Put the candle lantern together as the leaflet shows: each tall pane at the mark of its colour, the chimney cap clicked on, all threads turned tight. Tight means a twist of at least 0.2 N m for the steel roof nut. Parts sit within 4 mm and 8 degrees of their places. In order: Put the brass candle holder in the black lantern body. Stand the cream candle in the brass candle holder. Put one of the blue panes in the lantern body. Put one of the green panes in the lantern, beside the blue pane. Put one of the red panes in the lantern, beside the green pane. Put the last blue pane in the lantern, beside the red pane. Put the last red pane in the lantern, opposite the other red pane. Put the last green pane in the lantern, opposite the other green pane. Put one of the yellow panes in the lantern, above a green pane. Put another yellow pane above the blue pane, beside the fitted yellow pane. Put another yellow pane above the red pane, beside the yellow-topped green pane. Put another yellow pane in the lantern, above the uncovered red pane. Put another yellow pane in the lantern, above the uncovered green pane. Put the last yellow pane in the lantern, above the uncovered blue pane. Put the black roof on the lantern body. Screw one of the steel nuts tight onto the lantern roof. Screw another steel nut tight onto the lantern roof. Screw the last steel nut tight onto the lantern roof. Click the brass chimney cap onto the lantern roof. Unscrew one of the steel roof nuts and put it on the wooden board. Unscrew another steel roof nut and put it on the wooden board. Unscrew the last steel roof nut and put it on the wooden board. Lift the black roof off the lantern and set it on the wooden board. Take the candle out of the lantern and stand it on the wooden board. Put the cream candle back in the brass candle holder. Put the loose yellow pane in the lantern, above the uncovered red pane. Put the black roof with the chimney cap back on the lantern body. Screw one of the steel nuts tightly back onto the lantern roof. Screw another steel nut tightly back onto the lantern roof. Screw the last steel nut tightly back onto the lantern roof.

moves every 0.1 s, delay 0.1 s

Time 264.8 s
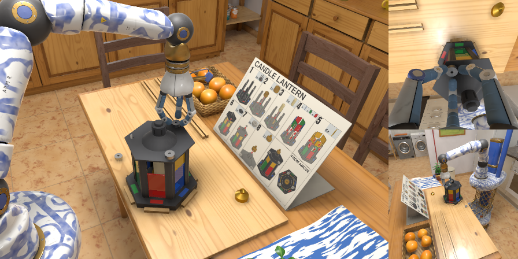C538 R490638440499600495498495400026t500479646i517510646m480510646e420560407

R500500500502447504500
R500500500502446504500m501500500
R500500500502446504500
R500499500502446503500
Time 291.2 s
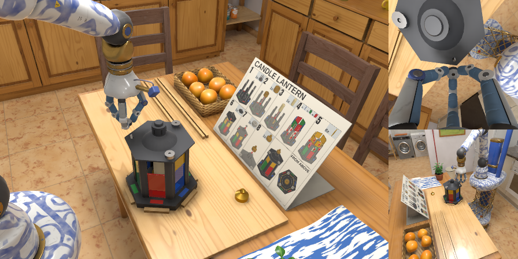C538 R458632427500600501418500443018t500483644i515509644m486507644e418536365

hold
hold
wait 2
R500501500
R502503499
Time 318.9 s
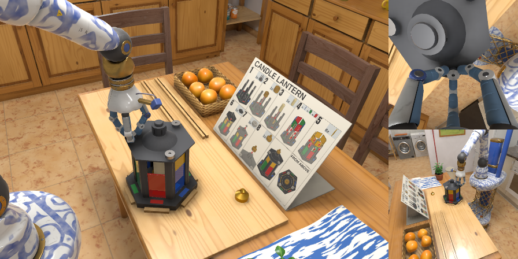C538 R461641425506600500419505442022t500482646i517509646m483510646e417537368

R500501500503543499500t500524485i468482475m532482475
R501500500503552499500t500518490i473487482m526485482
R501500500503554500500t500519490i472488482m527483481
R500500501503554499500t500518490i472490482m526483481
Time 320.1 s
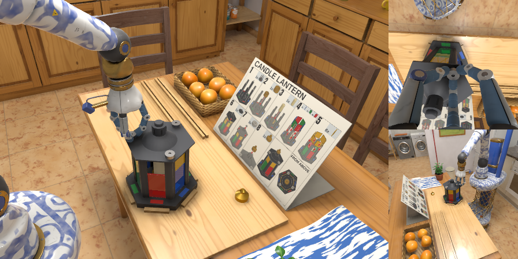C538 R460641425506600500511499599018t500484644i515507645m484509646e414537370

R502499500503554499500i472491482m527483480
R502499500504554499500
R502499500504554499500e494501504
R502499499503554499500
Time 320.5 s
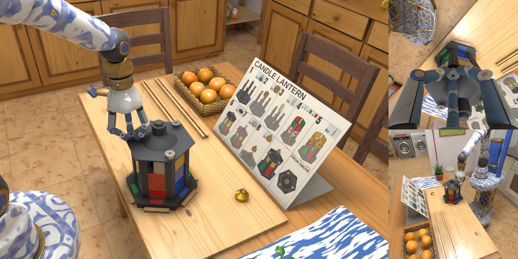C538 R460641426506600500581495559018t500484644i515507645m484508646e413537371

R502499499503554499500i472492483
R503499499503554499500
R502499499504553499500
R502499498504554499500
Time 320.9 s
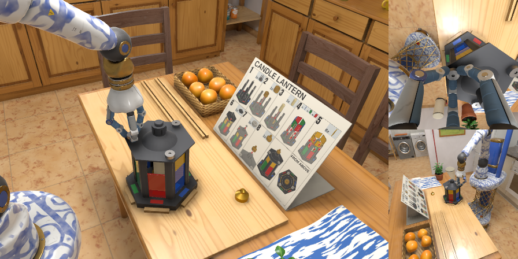C538 R460641426506600500598494480018t500484644i514508645m484508646e411538373

R502499498503554499500
R502499498503554499500t500517491m528485481
R501499498503554499500
R501499498503554499500
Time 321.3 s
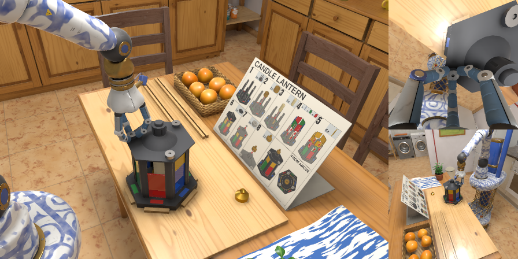C538 R461641426506600500552497414018t500483645i513508645m483508646e409538374

R501499499503554499500t500513494i480492489m522489487
R500499499503554499500t500505498i493498497m508496497e489502507
R500498499503550499500t500499500i501500500m500499500
R500498499502531499500t500499500i501501500m499500500
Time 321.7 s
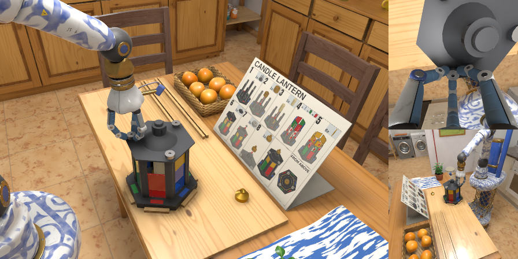C538 R461641426506600500473502404020t500483645i514509646m482508646e406539377

Rt500498499i501501499m499500499
R500497500500502500500m499500499
R500495501500497500500
R500494500499477500500
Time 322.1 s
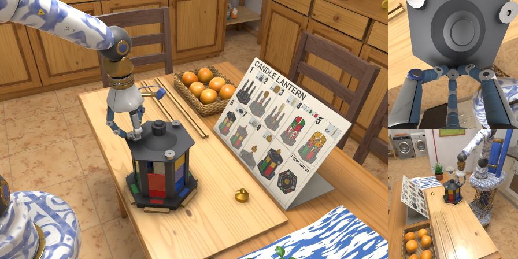C538 R461640426506600500456503410024t500481644i516510645m480509646e404539377

R501494500499456500500t500501500
R501496500498447501500t500499501i503502501m499501500
R500499499497446500500t500498503i503501502m501502501
R500500500496446500500t500498501i499499500m504500499
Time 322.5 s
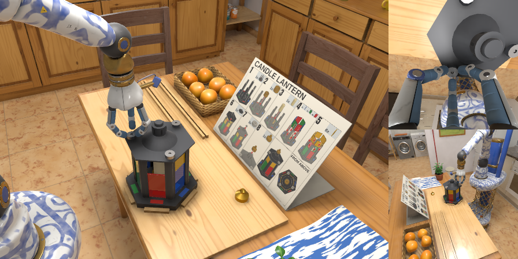C538 R461638426505600502520501402025t500480645i517510645m480509646e407538373

R500500500495446500500t500499501i501500501m501501501
R500500501496446500500
R500500500497447500500
R500500500497447500500
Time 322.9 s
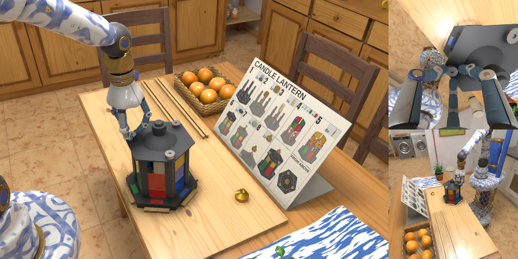C538 R461638426506600500585495448026t500479646i518510646m481511647e410537372

R500500500497446500500
R500500500497446501500
R500500500496446501500
R500499500497446500500
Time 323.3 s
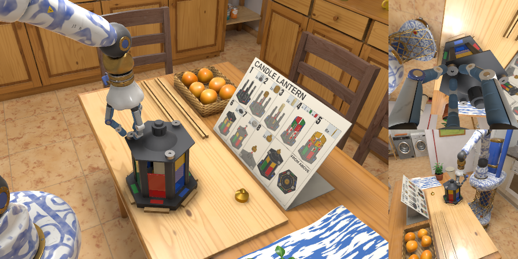C538 R461638426506600501596494528027t500479646i518510647m481511647e412537370

R500499500497447500500e500500499
R500500500497447501500
R499500501496446501500
R500500500497446500500
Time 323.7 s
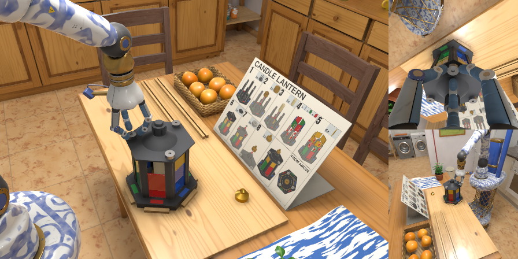C538 R461638426506600500544497590027t500479646i518510647m481511647e413537370

R500500500497446500500
R500500500497446500500
R500500500497446500500
R500500499497446500500
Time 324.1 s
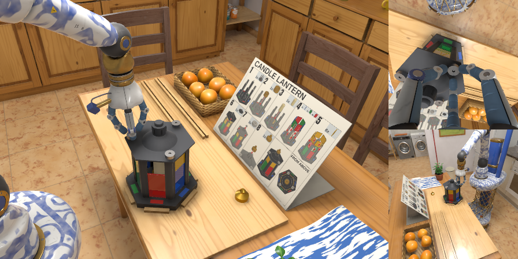C538 R461638426506600501464502593027t500479646i518510647m481511647e414537369

R500500500497446500500
R500500500496446500500
R500500500496447500500
R500500500497447501500
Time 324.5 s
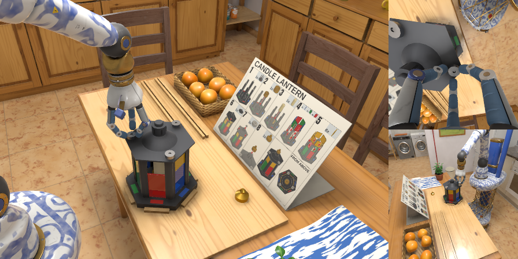C538 R461638426506600500407506536027t500479646i518510647m481511647e415537368

R500499500497446501500
R500499500497446500500
R500500500498450500500
R500500500499469500500
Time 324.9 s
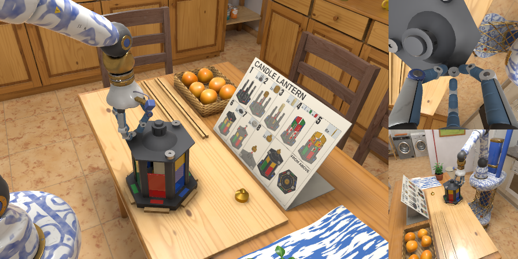C538 R461638426506600500410505457027t500479646i518510647m481511647e416537367

hold
R500500500500499500500
R500500500500500500500
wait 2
R500504499
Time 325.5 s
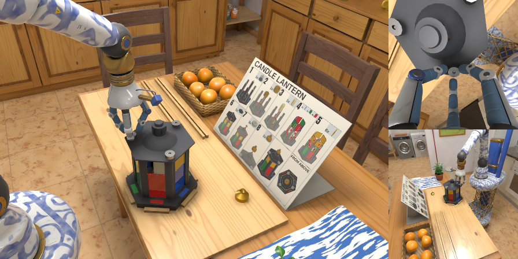C538 R461638426506600501419505441027t500479646i518510647m481511647e417537367

R500507499t500502500i498499500m503498500
R500506500t500503499i496498498m505497498e498501505
R500504500t500512495i484491492m516491492
Rt500520489i475485483m526485482
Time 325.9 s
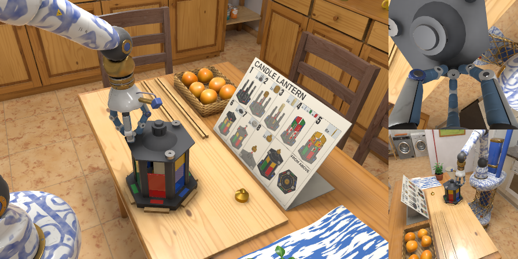C538 R461640426506600501419505441024t500480646i517510646m482510647e417537368

R500501500500504500500t500520489i474485482m527485481
R500500500501522500500t500513494i481490489m520490489
R500500499502542500500t500514493i479488487m521490488
R501500499503551500500t500516492i476487485m523488486
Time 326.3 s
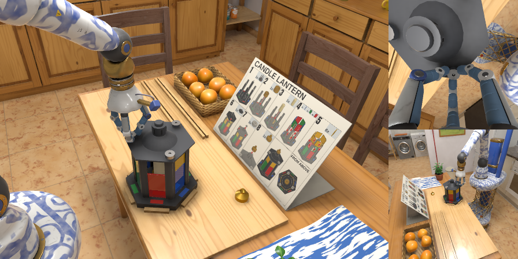C538 R460641426506600500411505454019t500483645i515508645m485508645e416537369

R501500500503553500500t500519490i474486483m526487483
R500500500503553499500t500520489i472485481m528486481
R500500500503553499500m527486481
R500500500503553500500t500519489i473485481m526486482
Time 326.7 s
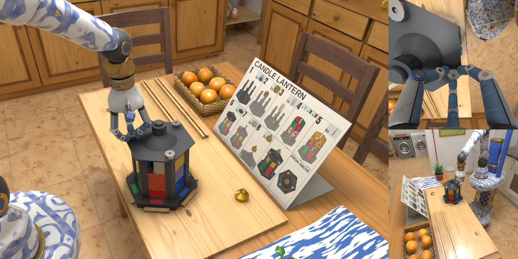C538 R461641426506600500405506531018t500483645i515508645m485508645e415537369

R500500500503553500500
R501500500503553500500t500519490i474486482m526487483
R501500500503553500500
R501499500503553499500
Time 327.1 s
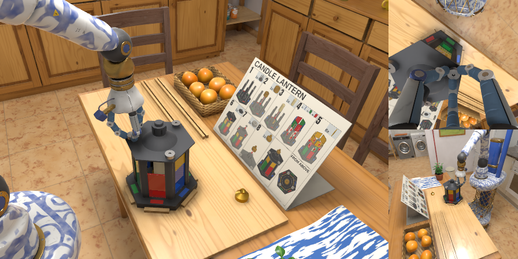C538 R461641425506600500458502591018t500483645i515508645m485508645e415537370

R501499500503553499500
R501500500503553499500
R501500501503553499500
R501499501504553499500t500518490i474487483m525488483e493500504
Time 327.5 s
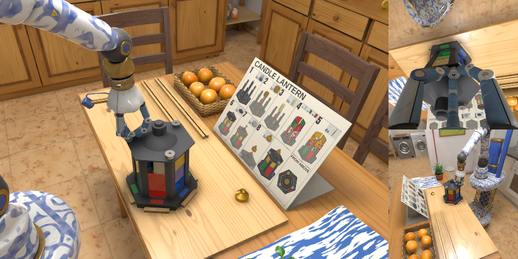C538 R460641425506600500536498593018t500483645i516508645m485508645e413538371

R501499500504553499500
R501499500503553499500i474488483m524489484
R502499501503553499500
R502499501503553499500
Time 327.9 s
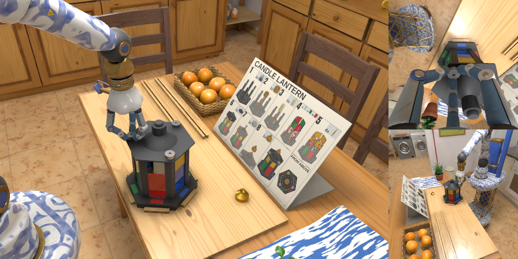C538 R460641425505600500593495537018t500483645i516508645m486508645e411538373

R502499500504553499500t500514493i479491488m519491489
R502499500504553499500t500505498i492498497m506496497
R502499500503549499500t500499500i500504501m498497500
R502499500502531499500t500499500i501504501m497498500
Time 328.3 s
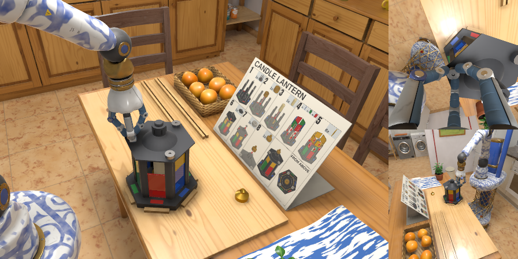C538 R460641426505600501591495458019t500483645i517502645m488513645e409538374

R501498499t500499500i502505501m497498500
R500496500i501503500m498497499
R500495500500497500500t500501499m498497500
R501494500499482501500m499497499
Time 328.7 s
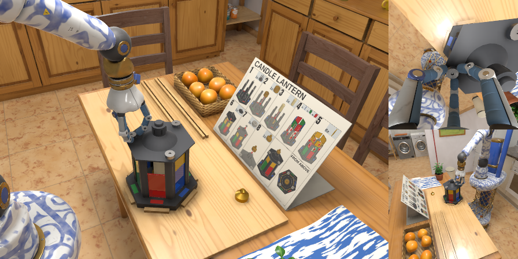C538 R461640426506600501576496435025t500479646i519507646m484512646e408538374

R501495500499465501500
R500497500498458500500i501501500m498501500
R499499500498457500500t500497501i501502501m498502501
R500500500497457500500t500500501i496500499m503499499
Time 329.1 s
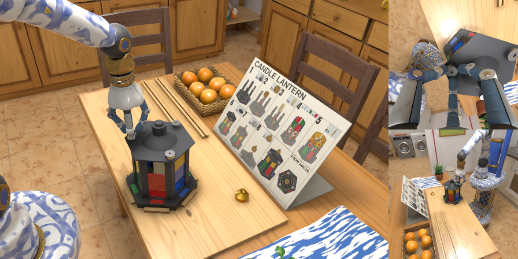C538 R461638425506600501596495474024t500480645i518509646m483509645e410537372

R500500500496456500500t500499501i500502501m499501501
R500500500497457502500t500503500i496498499m504498499
R500500500498460503500t500499500i502501501m498501501
R501500500499475502500t500499501
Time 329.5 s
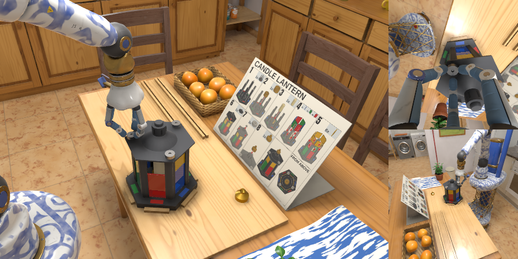C538 R461638425505600500592496539024t500479646i517510646m483510646e412537371

R500500500500492501500
hold
hold
hold
R499503500
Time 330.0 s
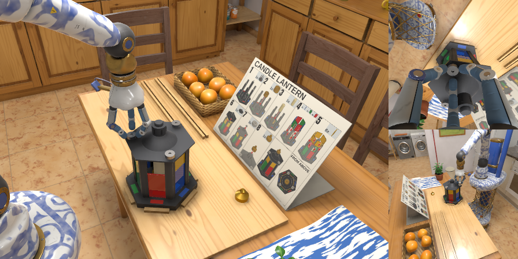C538 R461638426503600501581497559027t500478647i519511646m482510646e413537371

R498506499t500504499i498499500m502499500
R498506499i496498499m503499499e497502505
R499504500t500513495i485491493m514492493
Rt500502500i500501500m503499500
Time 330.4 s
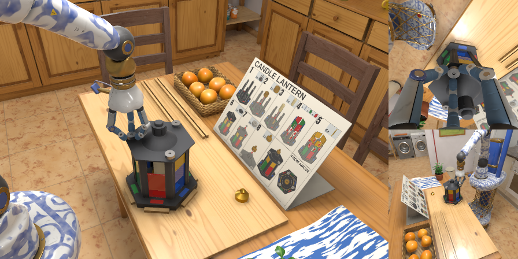C538 R460640425503600500581498559024t500481646i518510647m483510646e412538372

Rt500505498i492496497m508495497
Rt500511494i484491491m516491491
R500500500500501500500t500517491i478487486m522487486
R500500500500507500500t500515492i480489488m520489488
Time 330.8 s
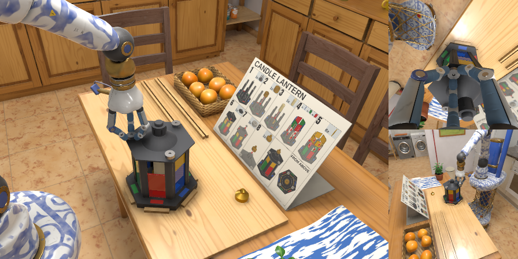C538 R460641425503600501581498558019t500484645i515508646m484509646e412538373

R501500500500513500500t500512494i484492491m517491490
R500500500500516500500
R500500500501517500500i482494491m515489491
R500500500501517500500i481495491m515488491
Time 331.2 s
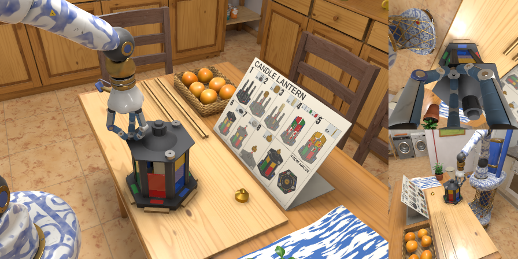C538 R460641425503600500591498541019t500484645i517506645m486511645e411538373

R500499500500517500500t500514493i478495489m517485489
R500499500500517500500t500516492i475495487m519483487
R500500500501517500500t500517491i472495485m520480485
R500500500501517500500
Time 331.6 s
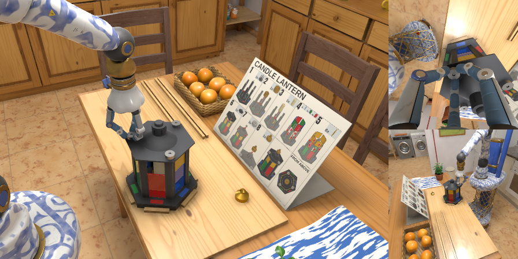C538 R460641426502600500599498517019t500484645i517505645m486512645e411538374

R501499499500516500500i473496485m519479485
R501499499500512500500t500516492i473497486m518479486
R500500499500508500500i472499486m517479486
R500499499500507500500
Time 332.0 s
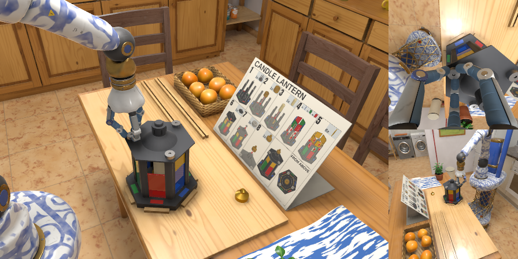C538 R460641426502600500600498497018t500484645i517504645m486512645e410538374

R500499499500506500500t500515492i472500486m516478486
R500500499500506499500
R500500499500500500500i472502487m515477486
hold
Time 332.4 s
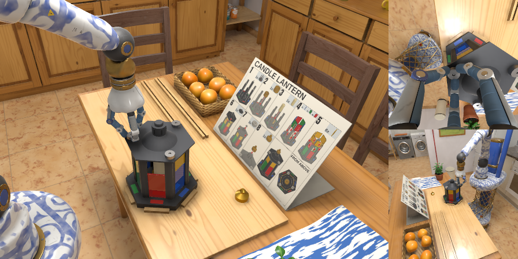C538 R460641426503600500599497489019t500484645i517505645m486512645e410538375

hold
Rt501515492i472502487m515477486
hold
Rt501513493i476497488m513479488
R500499499t500505497i491498496m507492496
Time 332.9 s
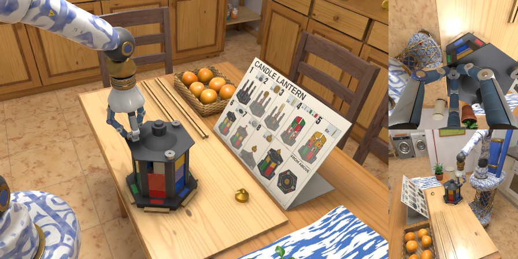C538 R460641426502600500600498492019t500484645i515509646m486511645e410538375

Rt500501499i503496500m500501500
Rt500500499i504497500m499502500
Rt500500499i503498500m497502500
Rt500499500i503498500m497501500
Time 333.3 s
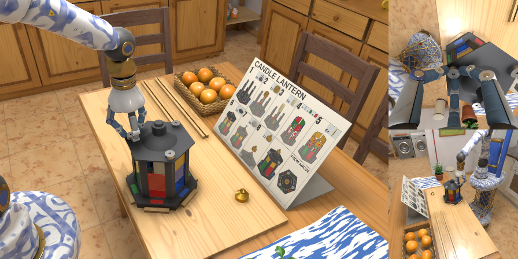C538 R460641425502600500600498491023t500482645i516512646m485513645e410538374

Ri503497500
Ri503497499
Ri502496499m500499500
Ri501498500m501499500
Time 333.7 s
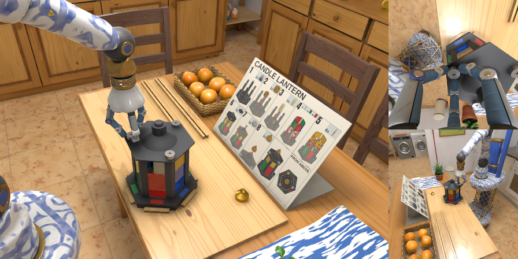C538 R460641425502600500600498491026t500481645i519509646m483513645e410538374

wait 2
R500499500i499500500
R500494500
R500487500t500499500i500501500m499501500
R501475500t500492500i505505500m493503500
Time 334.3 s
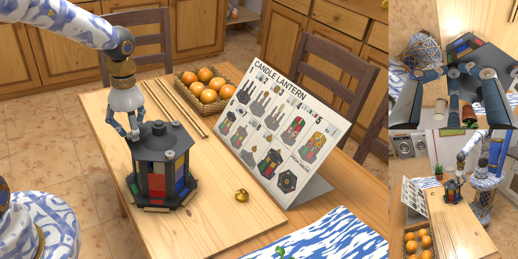C538 R460640426502600500600498491025t500481646i520507646m484513645e410538374

R505464500500499500500t500485501i510509501m487505501
R519464497t500485501i511509501m486505501
R535472494500499501500t500490501i508507501
R546484492499498501500t500495500i505504500
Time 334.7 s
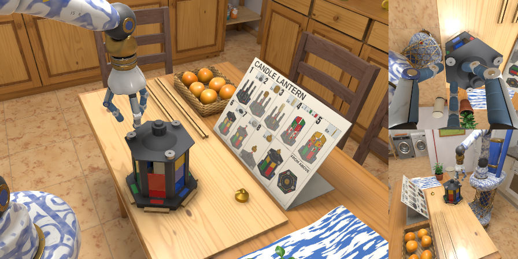C538 R464626425502600501600498492047t500468646i527514647m474516646e411537368

R552495491499498500500
R554501490500498500500
R554504490500497500500
R553509490500497500500
